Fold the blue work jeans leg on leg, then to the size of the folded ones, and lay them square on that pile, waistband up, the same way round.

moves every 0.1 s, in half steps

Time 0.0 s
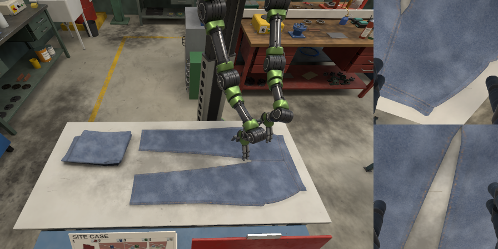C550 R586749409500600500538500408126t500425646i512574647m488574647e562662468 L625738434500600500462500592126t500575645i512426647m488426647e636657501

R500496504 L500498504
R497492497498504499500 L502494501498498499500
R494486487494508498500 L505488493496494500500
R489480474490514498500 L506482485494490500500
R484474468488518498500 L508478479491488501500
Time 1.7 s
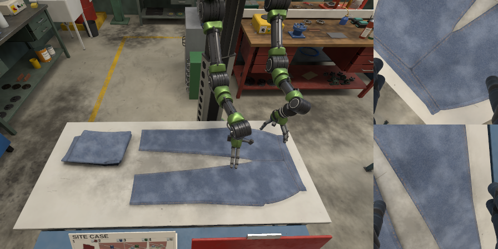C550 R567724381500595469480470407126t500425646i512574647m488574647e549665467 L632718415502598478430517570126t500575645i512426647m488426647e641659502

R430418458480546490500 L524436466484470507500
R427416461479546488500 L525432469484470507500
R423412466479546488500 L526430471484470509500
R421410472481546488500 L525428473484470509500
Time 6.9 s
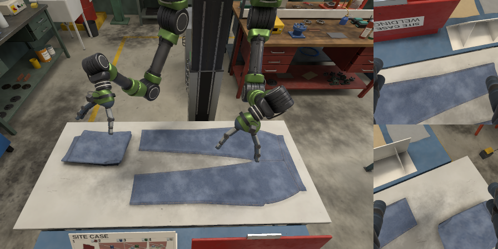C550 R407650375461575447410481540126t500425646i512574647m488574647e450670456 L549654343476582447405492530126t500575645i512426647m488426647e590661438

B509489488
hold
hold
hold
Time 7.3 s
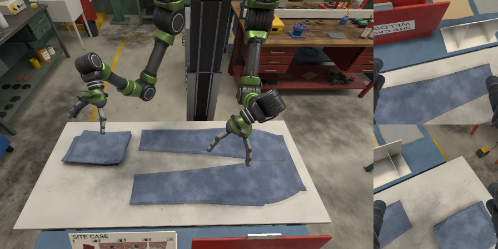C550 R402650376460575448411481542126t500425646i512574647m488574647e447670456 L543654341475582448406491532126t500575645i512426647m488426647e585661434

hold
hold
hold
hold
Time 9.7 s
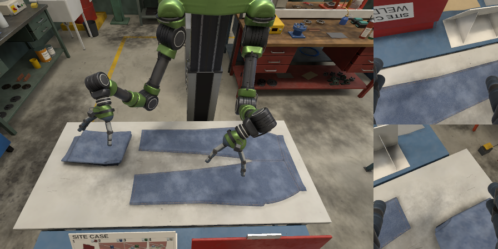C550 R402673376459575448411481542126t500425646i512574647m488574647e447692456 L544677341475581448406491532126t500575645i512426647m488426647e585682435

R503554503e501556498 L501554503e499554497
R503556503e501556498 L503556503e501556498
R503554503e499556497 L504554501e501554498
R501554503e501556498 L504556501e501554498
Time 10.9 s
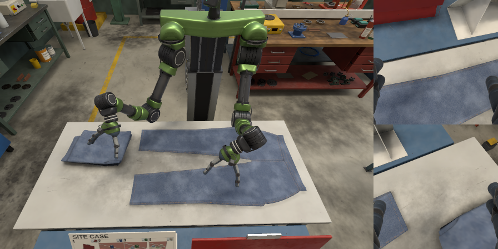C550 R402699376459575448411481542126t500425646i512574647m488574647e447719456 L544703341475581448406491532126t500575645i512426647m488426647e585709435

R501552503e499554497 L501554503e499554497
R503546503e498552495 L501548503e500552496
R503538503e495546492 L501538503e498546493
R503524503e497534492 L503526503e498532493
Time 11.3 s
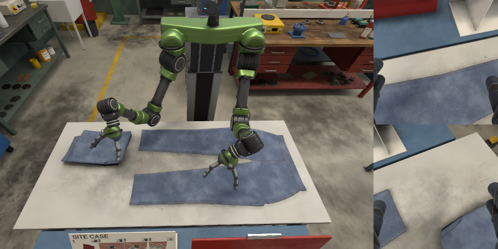C550 R402707376459575448411481542126t500425646i512574647m488574647e447727456 L544711341475582448406491532126t500575645i512426647m488426647e585718435

hold
hold
R501500503
hold
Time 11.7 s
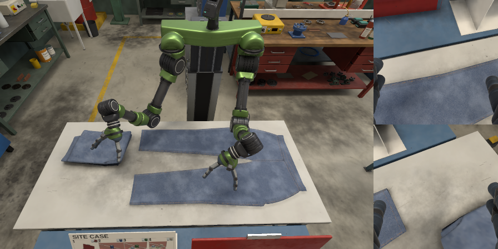C550 R402709376459575448411481542126t500425646i512574647m488574647e446729455 L544714341475582448406491532126t500575645i512426647m488426647e585720434

L502500501
hold
Rt500501500i500499500m500499500 Lt500499500i500501500m500501500
R503502499501502498500t500509500i500491500m500491500 L509502499502496501500t500491500i500509500m500509500
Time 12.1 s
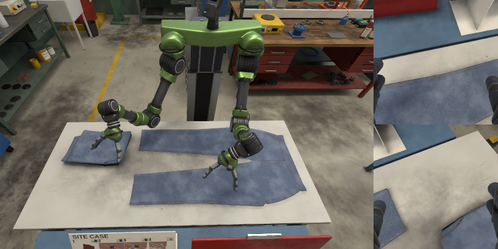C550 R402710376459575448411481542126t500425646i512573647m488573647e446729456 L544714341475582448406491532126t500575645i512426647m488426647e585720434

R504506495501506496500t500512500i500488500m500488500 L520506497504492500500t500488500i500512500m500512500
R504510491503508493500t500511500i500489500m500489500 L533512493506486500500t500489500i500511500m500511500
R505514487504512491500t500511499i500490499m500490499 L541516488508482501500t500489500i500511500m500511500
R504516484502512488500t500511500i500489500m500489500 L548520486510480502500t500489500i500511500m500511500
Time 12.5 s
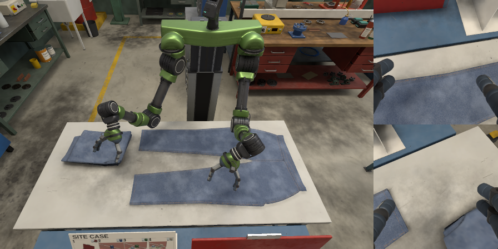C550 R402711375460577451412483545103t500439646i512559647m488559647e447729455 L548715340478583449404490526104t500561646i512440647m488440647e586720434

R505518482502516488500t500511500i500489500m500489500 L554522487511478500500t500489500i500511500m500511500
R505520481503516486500t500512500i500488500m500488500 L561524487513474501500t500489500i500511500m500511500
R507524481505518487500t500511500i500489500m500489500 L565526487513472501500t500489500i500511500m500511500
R509526478506520485500t500511500i500489500m500489500 L570528486515470501500t500489500i500511500m500511500
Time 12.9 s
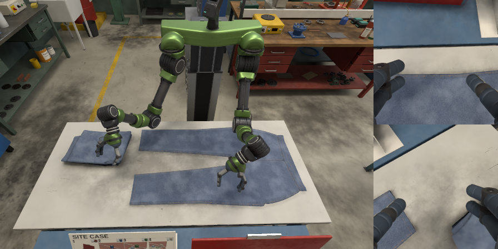C550 R403715372462581456415488552074t500454646i512545647m488545647e447729453 L557719337484586452401488512076t500547646i512454647m488454647e589721434

R509528476506520485500t500512500i500488500m500488500 L574530486515468501500t500489500i500511500m500511500
R512530475506522483500t500512500i500488500m500488500 L580532486516466502500t500489500i500512500m500512500
R512532475506522483500t500504500i500497500m500497500 L584534487516464502500t500489500i500511500m500511500
R515532473506524483500t500509498i500493499m500493499 L587534491516462504500t500491498i500507499m500507499
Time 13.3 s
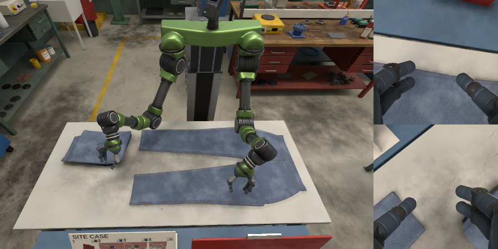C550 R404719368464585462420493560051t500466646i512534647m488534647e449728451 L567724335490590457401487496053t500535646i512466647m488466647e593721434

R517534472506524483500t500505500i500495500m500495500 L591534492516460504500t500496500i500503500m500503500
R520536471507526481500t500509498i500493499m500493499 L594536496516458504500t500492498i500506499m500506499
R520536469507526481500t500518494i500485496m500485496 L596536496516458504500t500485496i500512497m500512497
R523538468507528481500t500499500i500499500m500499500 L597538499516458504500t500496499i500504499m500504499
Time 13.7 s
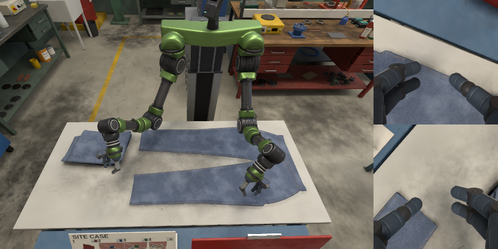C550 R407726363469591472430498572031t500477643i512525645m488525645e450727449 L583731333498594465406487470031t500523644i512475646m488475646e598722435

R525540469507528481500 L601538500516456504500t500506502i500497501m500497501
R527542470507528481500 L601538505516456504500
R529540470506528483500 L602538507515454506500
R529540470506528483500 L602538509515454506500
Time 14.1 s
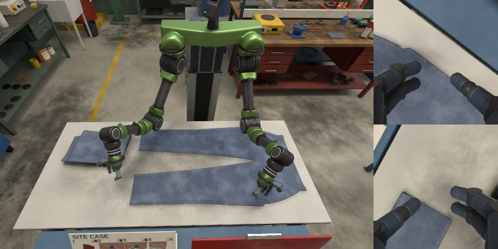C550 R411733358475595480442502582038t500472645i512527646m488527646e452726446 L599737334503596474416488447038t500528646i512473647m488473647e603722436

R533540470506526483500 L598538512515454506500
R533540470506526483500 L599536515513456505500
R535540471506526485500 L597538516513456505500
R535540471506526485500 L596536518510456506500
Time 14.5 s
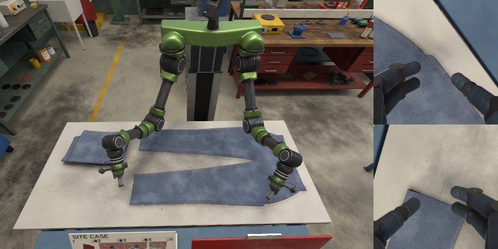C550 R416740353482597488455503589039t500471645i512527646m488527646e455725444 L615743335505598482432490427039t500529646i512473647m488473647e608723437

R534540472505526487500 L593536521510456506500
R536540473505524487500 L590534522510458506500
R535538475504524489500 L588532523510460506500
R535536475504522489500 L585532524509460505500
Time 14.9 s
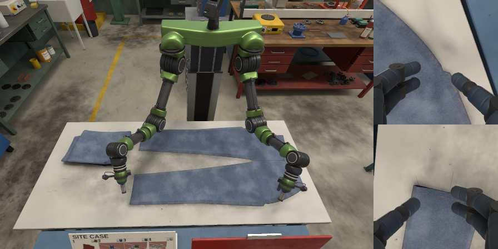C550 R421747348488599493469503595039t500471645i512527646m488527646e457725442 L630749339505599490452493413039t500529646i512473647m488473647e613723439

R535534477504522489500 L581530525507462505500
R534534479504522491500 L577530528507464505500
R534532479504520491500 L571528527507466505500
R531530480503518493500 L569526527505466504500
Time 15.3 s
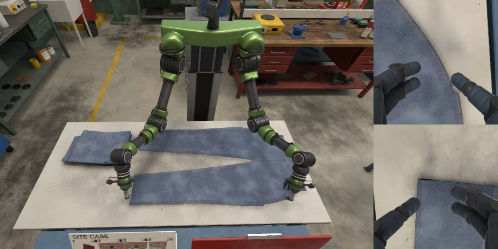C550 R427753344493600497480502598039t500471645i512527646m488527646e459724440 L642754343503600495471496404039t500529646i512473647m488473647e617723441

R531528482503516493500 L563524525505468504500
R530528484503516493500 L559522525506470502500
R527524485502514494500 L555520523504474501500
R524522488502514494500 L552518522504476501500
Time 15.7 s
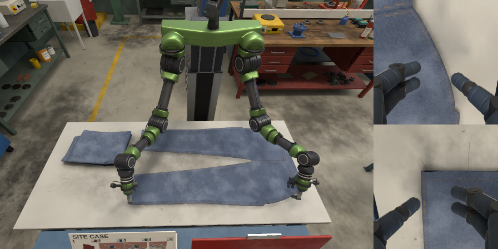C550 R432757341497600499489500599039t500471645i512527646m488527646e461723438 L652758346502600498488498401039t500529646i512473647m488473647e620724442

R524520488500512496500 L545516522503478503500
R521518491500510496500 L540514520503480503500
R518516492500510496500 L536512518501482503500
R515512495 L525508514
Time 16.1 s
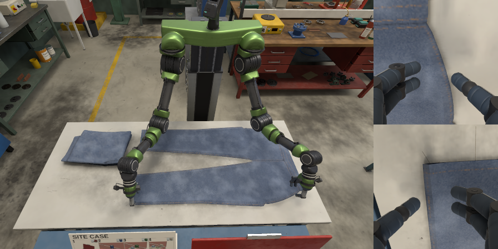C550 R435760339499600499495500600039t500471645i512527646m488527646e463723437 L658761349500600500498500400039t500529646i512473647m488473647e623724443

L515506510500492500500
hold
hold
hold
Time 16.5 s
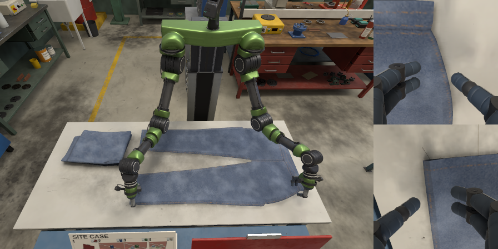C550 R437762338500600500497500600039t500471645i512527646m488527646e463723437 L661762350500600500503500400039t500529646i512473647m488473647e623724444

hold
hold
hold
R497500501 L497498501
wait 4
R499502502 L499500502
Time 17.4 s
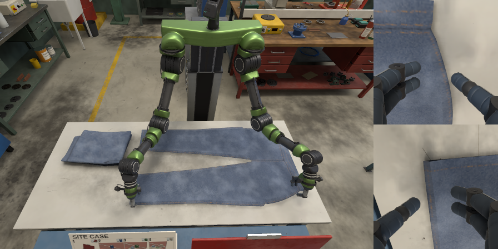C550 R436762338500600500497500600039t500471645i512527646m488527646e463723437 L661762350500600500503500400039t500529646i512473647m488473647e623724444

R499506502502500501500 L499506502
R499516502 L499516502502500501500
R501524503503500499500 L499524504
R501534503504500500500 L499532504504500500500
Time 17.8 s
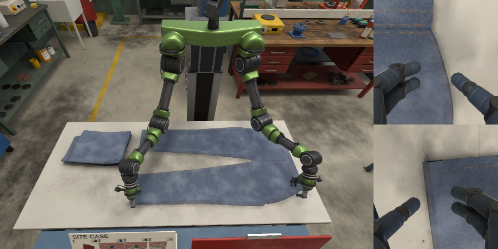C550 R436764338500600501497499600039t500471645i512527646m488527646e463723437 L661764350500600501503501400039t500529646i512473647m488473647e623724444

R499538502 L500538504504500500500
R499542502504500500500 L500542504504500500500
R499542502504500500500 L500542504504500500500
R500540500 L498540506504500500500
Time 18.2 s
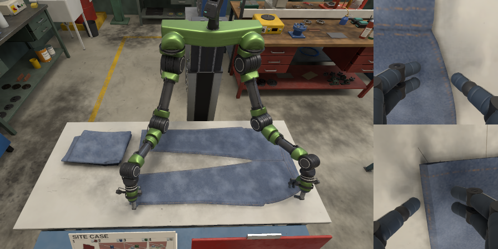C550 R436770338500600503497497600039t500471645i512527646m488527646e463722436 L661770350500600503503503400039t500529646i512473647m488473647e623724444

R500536500504500501500 L499534504
R499526502 L499526504502500501500
R501518503 L500518504502500501500
hold
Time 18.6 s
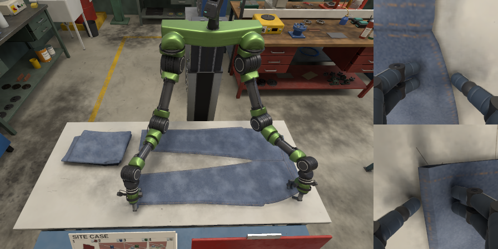C550 R436775338500600505497495600039t500471645i512527646m488527646e463721435 L661775351500600505503505400039t500529646i512473647m488473647e623724444

Rt500499501
Ri500501500m500501500 Li500499500
Lm500499500
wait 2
R501510503507500498500t500498501 L499510502506500500500t500501500
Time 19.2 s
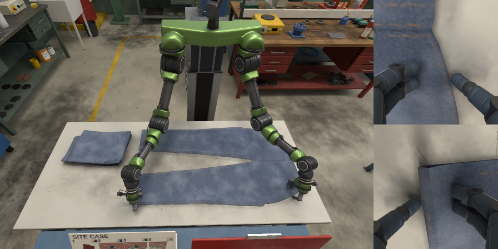C550 R436775338500600504497496600039t500472645i512528646m488528646e463721435 L661775351500600504502504400039t500529645i512472646m488472646e623724444

R499512502513500501500 L499510502513500501500
R499512502517500500500m500500501 L499512502517500500500
R499514502517500500500t500497501 L499512502517500500500
hold
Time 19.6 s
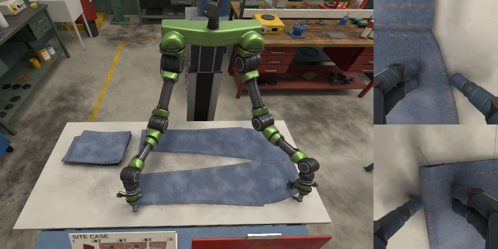C550 R436775338499600509497491600038t500473645i512528646m488529647e463717432 L661775350500600509502509400039t500528645i512472646m488472646e624721440

Rt500496502 L500514504t500502501
R502516507506502500500t500495502m500500499 L500514506506500500500t500502502
Rt500494502 Lt500503502
Rt500493502
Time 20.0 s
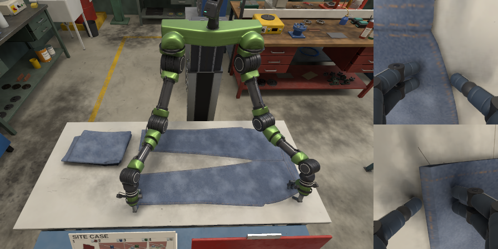C550 R436775337500599511498489599038t500473645i512528646m488528646e462716431 L661775350500599511502511401039t500528645i512472647m488472647e624720439

L500516506
R499516508503500499500t500503501i500496500m500496500 L500516506502498501500t500497501i500505500m500505500
R500514511498500499500 L500514511498498499500t500496501
R499512515494500500500t500504500i500496500m500496500 L499512513494500500500i500505500m500505500
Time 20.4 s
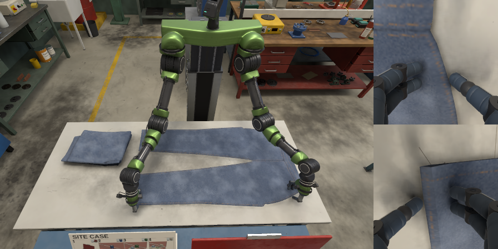C550 R436775337500600509498491600033t500475645i512525646m488525646e462717431 L661775350500600510502510400033t500526645i512476647m488476646e624720440

R499510519491500501500t500504500i500496500m500496500 L500510517491500501500t500496500i500505500m500505500
R500510522492500499500t500504500i500496500m500496500 L499508519493500502500t500495500i500505500m500505500
R502508518t500504500i500496500m500496500 L499508519496500500500i500505500m500505500
R501506515t500504500i500496500m500496500 L499506515t500496500i500505500m500505500
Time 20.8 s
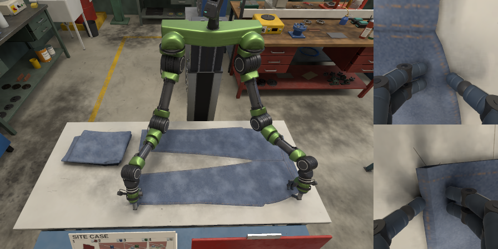C550 R436775339500600504498496600025t500478645i512521646m488521646e463722436 L661775352500600505502505400024t500522645i512481646m488481646e623725444

R499506513i500496501m500496501 L499506513t500496500i500504500m500504500
R499506513t500504501i500497501m500497501 L499506513t500496500i500504500m500504500
R501506513i500496501m500496501 L499506513t500496501i500504501m500504501
R501506513t500504500i500496500m500496500 L499506513t500496501i500503501m500503501
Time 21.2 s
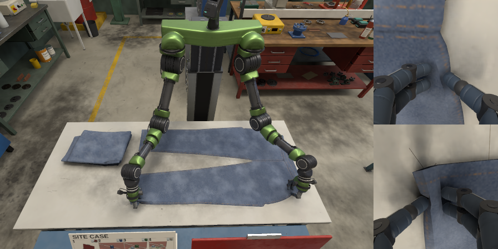C550 R436775340500600504498496600016t500482646i512515647m488515647e463723437 L661775353500600504502504400013t500518646i512487646m488487646e622726446

R499508513t500505500i500495500m500495500 Lt500495500i500504500m500504500
R499508513t500505500i500495500m500495500 L498506512t500494499i500505500m500505500
R499506513t500505500 L498506512t500494499
Rt500505500i500496500m500496500 L498506510t500495500i500504500m500504500
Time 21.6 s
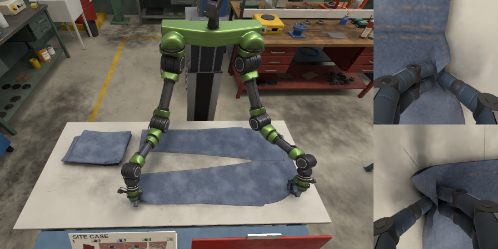C550 R436775342500600505498495600004t500488646i512509646m488509646e464724438 L661775354500600505502505400004t500513645i512492646m488491647e622727446

Rt500505500i500496501m500496501 Lt500495500i500505500m500505500
Rt500505500i500496501m500496501 Lt500501500m500505500
Rt500506499i500495500m500496500 Li500505500m500505500
R500508504t500507500i500494500m500494500 Li500506499m500506499
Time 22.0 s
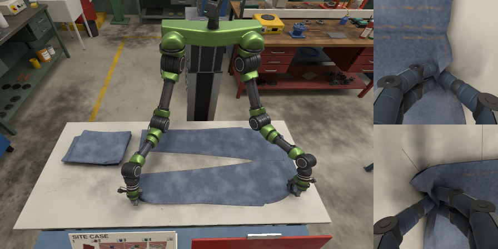C550 R436775342500600505498495600000t500490647i512507647m488507647e464724439 L661775355500600505502505400003t500514646i512494647m488494647e622727447

Rt500502499i500499499m500494499 Lt500498499i500504499m500504499
Rt500504498i500497499m500498499 Lt500487495i500509496m500509496
Rt500516493i500488495m500489495 Lt500477489i500516491m500516491
Rt500526486i500480491m500481490 Lt500471483i500522487m500521487
Rt500532480i500475487m500475487
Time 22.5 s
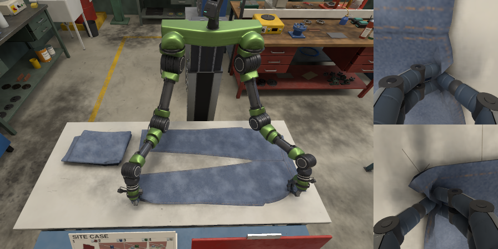C550 R436775342500600505498495600000t500492646i512505647m488505647e464724439 L660775355500600505502505400000t500510644i512496646m488498645e622727447

Ri500476487 L501506503t500474485
Rm500476487 Lm500520489
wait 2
R500502504 L501500503
R500496504497500501500 L501494503498500499500
R500488504496500500500 L501486503496500500500
R500480506494500500500 L500476504494500500500
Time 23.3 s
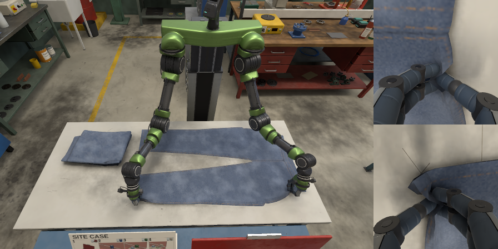C550 R436774342500600504497496600000t500493646i512504647m488505647e464725439 L660774355500600504502504400000t500510644i512497646m488498646e622727447

R499472508494500500500 L502466507494500500500
R498466510494500500500 L502462507492500499500
R499462508492500499500 L502458507492500499500
R498462510491500501500 L502458507492500499500
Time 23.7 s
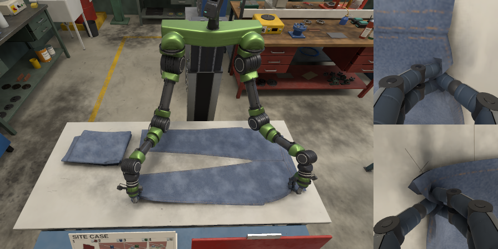C550 R436769343500600500497500600000t500493646i512504647m488505647e464727441 L660769356500600500502500400000t500510644i512497646m488497646e621729449

R500460511489500500500 L503456510490500498500
R499458515489500500500 L502454511489500500500
R498454516489500500500 L503450514487500499500
R497454520489500500500 L502448516487500499500
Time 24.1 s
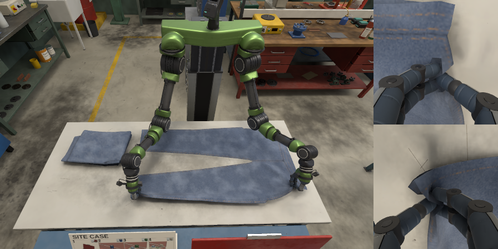C550 R436763345500600494497506600000t500493646i512504647m488505647e465729444 L660762357500600494502494400000t500509644i512497646m488497646e621730451

R497454525487500499500 L502448522487500499500
R496454526487500499500 L501448524487500499500
R497456531487500499500 L502446529487500499500
R497456531487500499500 L501448530487500499500
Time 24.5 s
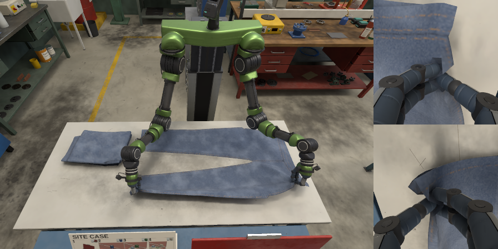C550 R436757348500599488497512599000t500493646i512504647m488505647e465732449 L660755360500599488502488401000t500509644i512497646m488497646e621733455

R498460533487500499500 L501450530487498499500
R498462533487500499500 L501452530487498499500
R497466535487500499500 L500456532487500499500
R497468535487500499500 L502460533487500499500
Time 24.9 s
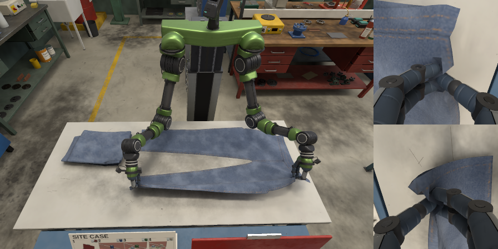C550 R436751353501598481497519598000t500493646i512504647m488505647e465735454 L660748364500598482503482402000t500509644i512497646m488497646e620735459

R497470535489500500500 L502462533487500499500
R497472535489500500500 L502464533487500499500
R497476535489500500500 L502466533489500500500
R498478533491500501500 L500468532490500498500
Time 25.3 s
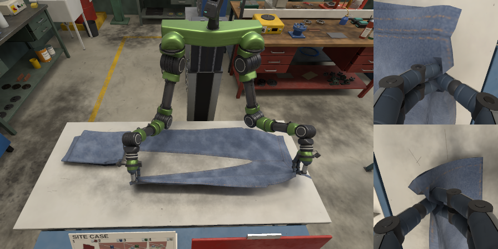C550 R436746359501597474497526597000t500493646i512504647m488505647e466738459 L660743369500597475502475403000t500509644i512497646m488497646e619737463

R497480531491500501500 L501472530492500499500
R497484529493502502500 L502476529492500499500
R496486526494502500500 L501478524492500499500
R497488525494500500500 L500482522494500500500
